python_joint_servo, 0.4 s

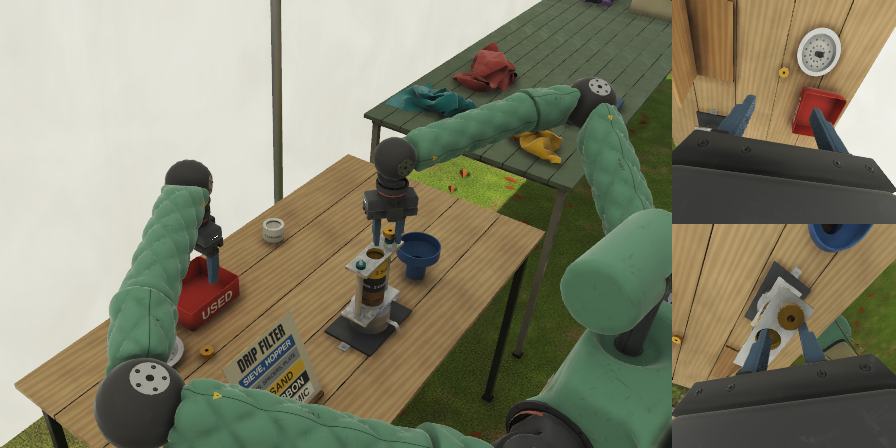R joints 120 42 -106 119 -68 84 -74, 632 -111 239, 0 0 -100, -55 -83 0, 39. L joints 116 46 -107 95 -72 91 -34, 814 269 256, 0 0 -100, 99 16 0, 76. Torso joints 454. Base. Camera -121 862 1169, 55 -59 -59, -71 -70 4
right.servo_j([2.100, 0.734, -1.847, 2.080, -1.195, 1.467, -1.285])
right.gripper.move(0.039)
left.servo_j([2.031, 0.800, -1.868, 1.660, -1.263, 1.581, -0.600])
left.gripper.move(0.076)
torso.move(0.454)
base.move(0.000, 0.000, 0.000)

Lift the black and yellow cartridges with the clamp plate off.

right.servo_j([2.104, 0.768, -1.856, 2.070, -1.209, 1.481, -1.325])
right.gripper.move(0.000)
left.servo_j([2.031, 0.801, -1.868, 1.659, -1.263, 1.581, -0.601])
